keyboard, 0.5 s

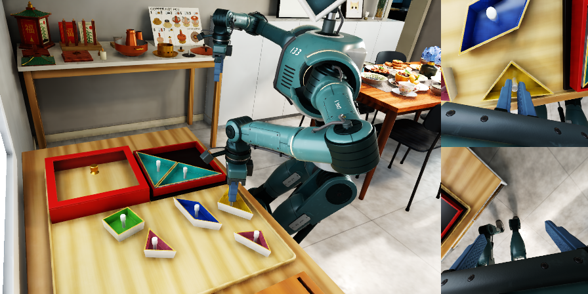R 24 382 1280, 0 100 0, 11 0 99, 110. L 81 569 746, 0 100 0, -2 0 100, 12. Base. Camera 617, 4 49 87, 100 -8 0

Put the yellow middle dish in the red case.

L> a21 r55 w43 e20 x12
